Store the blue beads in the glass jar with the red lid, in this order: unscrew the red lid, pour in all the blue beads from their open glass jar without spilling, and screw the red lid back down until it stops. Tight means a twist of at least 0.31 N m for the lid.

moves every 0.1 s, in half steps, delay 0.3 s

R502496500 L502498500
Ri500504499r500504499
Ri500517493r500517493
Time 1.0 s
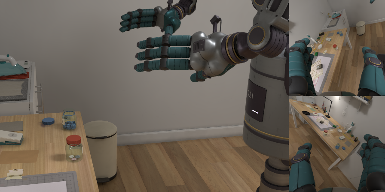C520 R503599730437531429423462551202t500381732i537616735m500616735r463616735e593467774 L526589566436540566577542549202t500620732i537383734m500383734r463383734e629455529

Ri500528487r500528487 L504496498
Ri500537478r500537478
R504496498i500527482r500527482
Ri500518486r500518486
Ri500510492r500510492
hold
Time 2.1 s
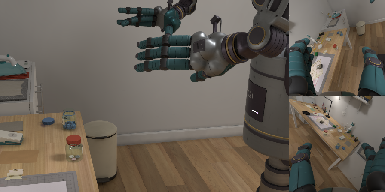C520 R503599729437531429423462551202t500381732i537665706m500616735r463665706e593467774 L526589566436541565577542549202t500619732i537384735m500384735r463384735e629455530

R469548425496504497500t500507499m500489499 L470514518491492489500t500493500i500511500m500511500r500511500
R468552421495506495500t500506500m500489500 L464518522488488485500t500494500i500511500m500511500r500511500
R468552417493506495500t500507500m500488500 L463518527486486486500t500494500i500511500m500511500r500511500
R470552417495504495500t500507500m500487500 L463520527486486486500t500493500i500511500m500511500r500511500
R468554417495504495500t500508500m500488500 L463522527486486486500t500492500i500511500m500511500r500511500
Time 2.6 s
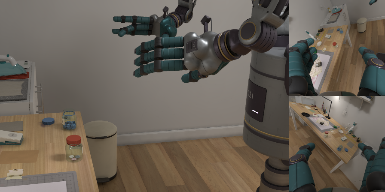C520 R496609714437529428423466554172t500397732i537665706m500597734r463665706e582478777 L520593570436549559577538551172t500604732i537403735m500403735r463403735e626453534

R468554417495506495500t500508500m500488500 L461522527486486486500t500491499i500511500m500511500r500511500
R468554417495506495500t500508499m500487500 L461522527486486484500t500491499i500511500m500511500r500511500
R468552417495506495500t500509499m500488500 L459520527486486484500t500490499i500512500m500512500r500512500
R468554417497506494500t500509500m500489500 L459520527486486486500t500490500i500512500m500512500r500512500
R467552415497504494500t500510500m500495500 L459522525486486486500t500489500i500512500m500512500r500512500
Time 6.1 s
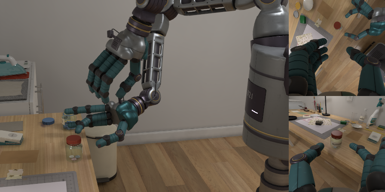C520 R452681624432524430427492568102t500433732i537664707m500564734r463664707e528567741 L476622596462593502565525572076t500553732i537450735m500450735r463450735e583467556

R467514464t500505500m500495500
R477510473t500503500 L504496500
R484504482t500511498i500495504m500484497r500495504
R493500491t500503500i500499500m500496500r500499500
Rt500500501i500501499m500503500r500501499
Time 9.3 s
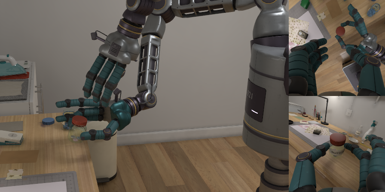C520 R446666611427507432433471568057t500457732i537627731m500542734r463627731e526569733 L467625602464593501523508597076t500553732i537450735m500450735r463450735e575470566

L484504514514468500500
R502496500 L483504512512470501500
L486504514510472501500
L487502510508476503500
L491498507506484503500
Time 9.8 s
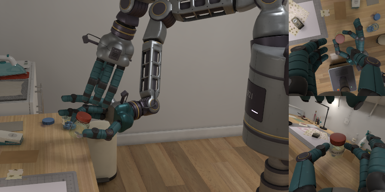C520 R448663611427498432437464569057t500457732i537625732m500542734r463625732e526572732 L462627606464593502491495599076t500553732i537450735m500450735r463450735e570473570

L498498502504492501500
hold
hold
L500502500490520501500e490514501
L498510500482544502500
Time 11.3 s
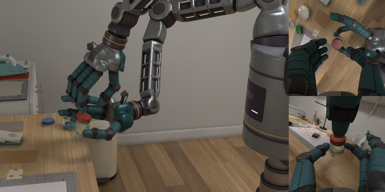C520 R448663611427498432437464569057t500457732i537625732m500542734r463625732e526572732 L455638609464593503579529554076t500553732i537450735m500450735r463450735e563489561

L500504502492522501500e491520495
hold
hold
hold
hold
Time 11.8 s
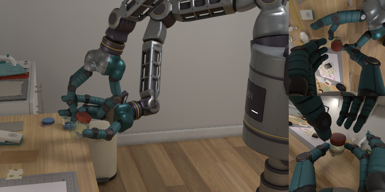C520 R448663611427498432437464569057t500457732i537625732m500542734r463625732e526572732 L453642610464593503593536510076t500553732i537450735m500450735r463450735e561494559

L504496498500500500500
L500506498
L492524499
L486538502498500500500
L486538502
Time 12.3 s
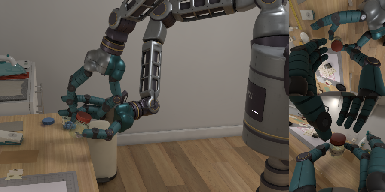C520 R448663611427498432437464569057t500457732i537625732m500542734r463625732e526572732 L453642610464593503593536510076t500553732i537450735m500450735r463450735e561494559

L492524501
R504494500
L504496498
hold
L502496500
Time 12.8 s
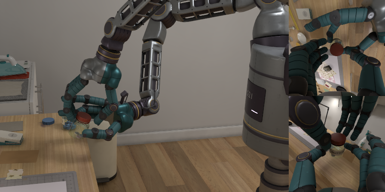C520 R447663611427498432436464569057t500457732i537625732m500542734r463625732e526572732 L450651610464593503593535510076t500553732i537450735m500450735r463450735e557501561

hold
hold
L502496500
hold
hold
Lt500497500i500503500m500503500r500503500
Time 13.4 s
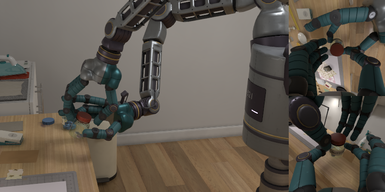C520 R448663611427498432437464569057t500457732i537625732m500542734r463625732e526572732 L450650610464593503593536510076t500553732i537450735m500450735r463450735e557500561

Lt500492500i500508500m500508500r500508500
Lt500488500i500512500m500512500r500512500
Lt500488500i500512500m500512500r500512500
Lt500488500i500512500m500512500r500512500
Lt500488500i500512500m500512500r500512500
Lt500501500i500512500m500500499r500512500
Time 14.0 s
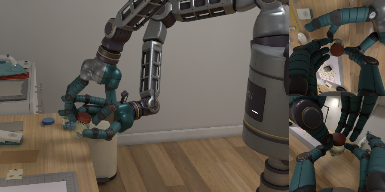C520 R448663611427498432437464569057t500457732i537625732m500542734r463625732e526572732 L450650610464593503593536510055t500543732i537461735m500461735r463461735e557500561

L502496500t500495498i500501499m500505498r500501499
Lt500484495i500502498m500511497r500502498
Lt500474491i500506497m500516496r500506497
Lt500472490i500509497m500518495r500509497
L502494500504492501500t500474491i500508498m500522494r500508498
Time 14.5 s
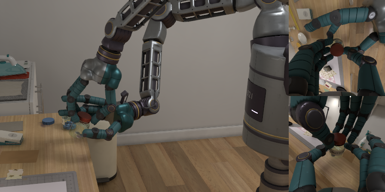C520 R448663611427498432437465569057t500457731i537625732m500542734r463625732e526572732 L450650610464593503593536510050t500540732i537472734m500461735r463472734e557500561

L500494500506484501500t500477492m500526493
L500494500510476499500i500503499m500528492r500504498
L500494500512468499500r500504499
L500494498516460500500t500477492
L500494498520450500500
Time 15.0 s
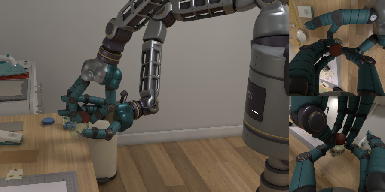C520 R447663611427499431436465568057t500459731i537625732m500543735r463625732e526572732 L450650610464593503591535521048t500534730i537481731m500458736r463479731e557500562

Rt500524493i500499500m500455482r500499500 L500492498524438497500e494496521
L500492500528424499500
L500494500534412498500
L502494500536406498500
L500494498536404498500e496492535
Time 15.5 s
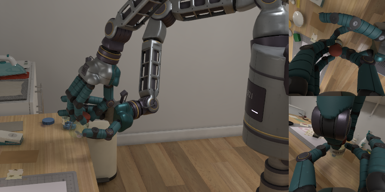C520 R447663611428499431436464568057t500458731i537624732m500543735r463624732e526571732 L450650611464593503568525569048t500534730i537482731m500458736r463480731e556497567

L500494498536404500500
L500492498536404500500e496490537
L502492498536406500500e497490539
L502494498536406500500e495494539
L502494498536406500500e495494539
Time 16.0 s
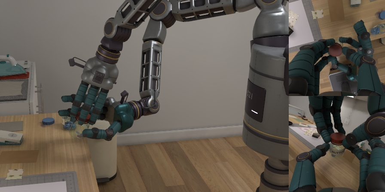C520 R448663611427498431436464568057t500457731i537624732m500542735r463624732e526572732 L449650611464593502484492598048t500534730i537482731m500458736r463481731e556492577

L502492498536406500500e497494541
L502494498538406499500e497496541
L503494496536406500500
L501492496536406500500
L504494498536406500500t500478493m500529492r500502499
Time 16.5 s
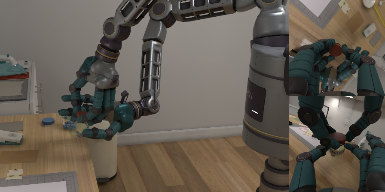C520 R448663611427498432437464568057t500457731i537624732m500542734r463624732e526572732 L449650611465594503414466539048t500534731i537482730m500458736r463480731e556489587

L504494498536406498500
L504494498534410498500
L504494500532414498500
L504494500532414498500
L502494500532414498500
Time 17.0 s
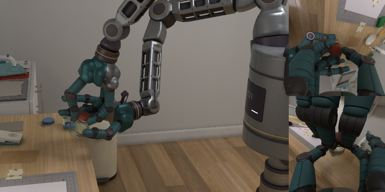C520 R448663611427498432437464569057t500457731i537624732m500542734r463624732e526572732 L449650610465593503421472445048t500533731i537482730m500457736r463480731e557487595

L502494500532414498500
L502492502532414498500
L502492502530418498500
L502492502528426499500
L502492502524440499500
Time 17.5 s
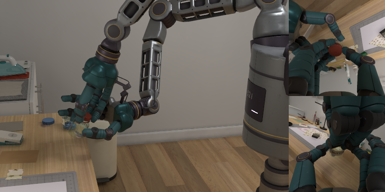C520 R447663611427498431436465569057t500458731i537624732m500542734r463624732e526572733 L450650609464593503491500400048t500534731i537482731m500457736r463480731e557486597

L502492502518454500500e494510487
L502492502514464498500e496510484
L502490502514468498500e496508484
L502488504512472501500e496506486
L502488502508478501500m500530491e497504488
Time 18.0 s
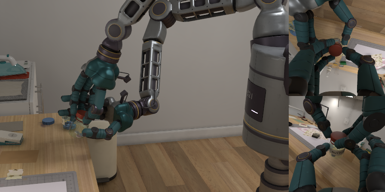C520 R447663611427498432436465569057t500457731i537624732m500542734r463624732e526572733 L450649609464593503545520413048t500534731i537482730m500458736r463480731e557486596

L502488502506486499500e497506490
hold
hold
hold
hold
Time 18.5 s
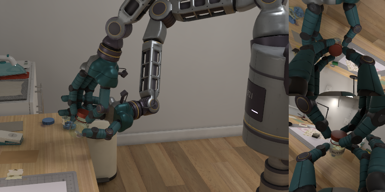C520 R448663611427498431436465569057t500457731i537624732m500542734r463624732e526572732 L450648610464593503561526425048t500534731i537482730m500457736r463480731e558485595

L510482499e503498488
L518464496e513482478
L531446486e525466475
R502496500 L543442477500498500500e533456474
R498502500499500494500 L557456459e534456468
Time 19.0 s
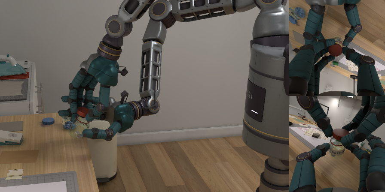C520 R448663611427498432436465569057t500457731i537624732m500542734r463624732e526572732 L452644610464593503560526424048t500533731i537482730m500457736r463480731e560482593

R494510499501500488500 L567472441502498500500
R488520499500500480500 L572482431502496498500t500479493
R484526500499500474500 L574484428502496498500
R482528502500500470500e496482500 L574484430500496498500
R482532500500500468500 L574484432500496498500
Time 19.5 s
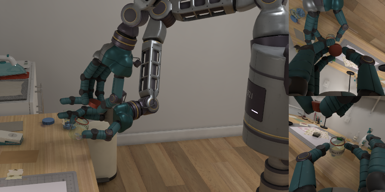C520 R446667611427504431433471569057t500457731i537624732m500542734r463624732e526571732 L467634598462592503562528426048t500533731i537482730m500457736r463480731e571467585

R484542500501498472500 L572482433500494496500
R486550502501498478500 L572484431501496496500
R494552501503500488500 L565484436502496498500
R502546500 L558486445500496498500
R506534499 L544490460
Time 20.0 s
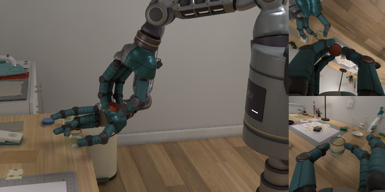C520 R441679611431521430428490568057t500457731i537624732m500542734r463624732e525569732 L486630580461592502564529429048t500533731i537482730m500457736r463480731e584458574

R502520502 L531494474500498496500
R502508500 L516496486
Lt500480493m500531490
R504496500502500498500
hold
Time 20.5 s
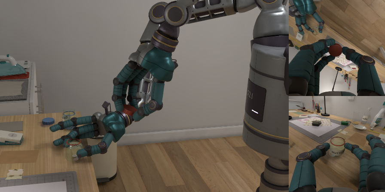C520 R440688611432522431428491568057t500457731i537624732m500542734r463624732e526575729 L496628570462592502566529430048t500533731i537482730m500457736r463480731e591454567

hold
R502496500
hold
hold
L504498500
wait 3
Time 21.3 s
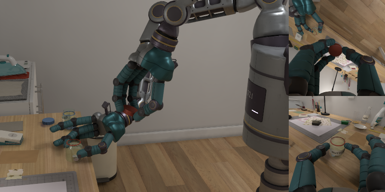C520 R441688611432524431427491568057t500457731i537624732m500542734r463624732e525574729 L496628570462593502566528430048t500534731i537482730m500457736r463480731e591454568

Rt500520495m500467489
Rt500507498m500488497
Rt500499500m500501500
Rt500499500m500501500
Rt500498500m500501500
Rt500498500m500501500
Rt500494500i500507497m500505500r500507497
Rt500487500i500523488m500511500r500523488
Rt500484500i500527485m500515500r500527485
Rt500487500i500524484r500524484
Ri500518487r500518487
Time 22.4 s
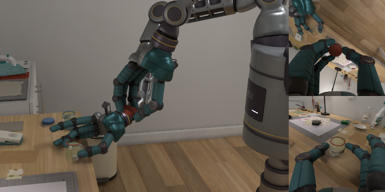C520 R441688611432524431427491568072t500450732i537633728m500550735r463633728e525574729 L496628570462593502566528430048t500534731i537482730m500457736r463480731e591454568

Ri500512490r500512490
Ri500508494r500508494
hold
Ri500502498r500502498
hold
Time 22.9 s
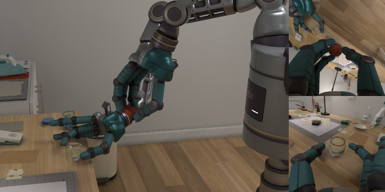C520 R441688611432524431427491568095t500437732i537662708m500561735r463662708e525574729 L496628570462593502566528430048t500534731i537482730m500457736r463480731e591454568

R504496501 Lm500532490r500501500
R514490512
R527484525e508496529
R541476541e512484547
R555472554e512474551 L504496501
R558466565498500500500e517470560
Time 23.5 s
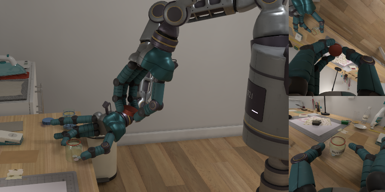C520 R442687613432524431428491569095t500437732i537664707m500561735r463664707e526573732 L496628570462593502566528430048t500534731i537482730m500457736r463480731e591454568

R557468574e522472564
R544474583498502502500
R527480589498506502500
R511488593496510502500
R498492597496512502500
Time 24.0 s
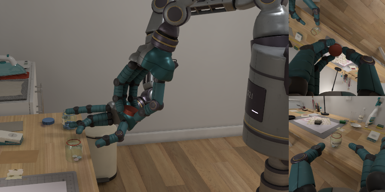C520 R456680630430525433429491570096t500437732i537664707m500561735r463664707e531563749 L496628570462593502566528430048t500534731i537482730m500457736r463480731e591454568

R492494598498512500500e528496547 Lt500481494m500532489
R490494598500514500500e530498547
R490494598500514502500
R490494596498514502500
R490494596498516500500
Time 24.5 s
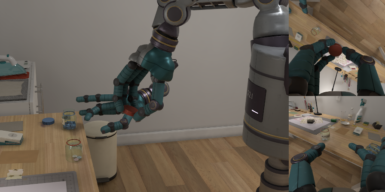C520 R457678657423525441437491577096t500437732i537664707m500561735r463664707e539558763 L496628571462593502566528430048t500534731i537482730m500458736r463480731e591454568

R492496596500516500500
R490494596500516502500e526496533
R483496589500516502500e526502531
R466508553500512502500
R451518514
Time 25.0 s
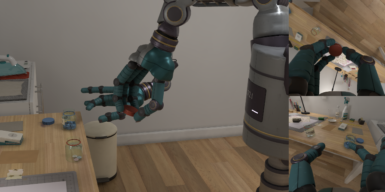C520 R453677684416524452448492585096t500437732i537664707m500561735r463664707e546555773 L496628571462593502566528430048t500534731i537482730m500458736r463480731e591454568

R454518489502504500500
R468510486 L502498498
R486502488
hold
R504496498500502500500
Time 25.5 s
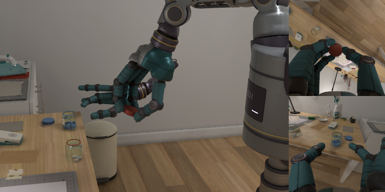C520 R443681693413524457454492588096t500437732i537664706m500561735r463664706e545560771 L496628571462593502566528430048t500534731i537482730m500458736r463480731e591454568

L502496500
R500498496t500503500m500497500
R489500491t500505500m500495500 L502498498
R474506485m500495500
R459514475i500499501m500495499r500499501
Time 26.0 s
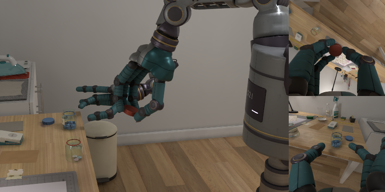C520 R442682692412524458455492589096t500437732i537664706m500561735r463664706e544560771 L496628571462593502566528430048t500534731i537482730m500458736r463480731e591454568

R450518470t500511499i500493506m500483497r500493506
R450516470t500503500i500500501m500495500r500500501
R454512473t500499500i500502498m500503501r500502498
R465506480
R478504487
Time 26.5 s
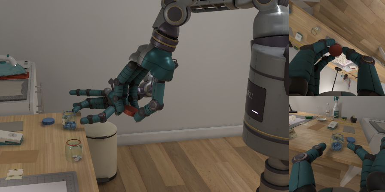C520 R431686687413523457454492589074t500445731i537661709m500548733r463661709e540567763 L496628570462593502566528430048t500534731i537482730m500458736r463480731e591454567

R491498493 L502496500
hold
hold
hold
R500496498t500502500m500497500
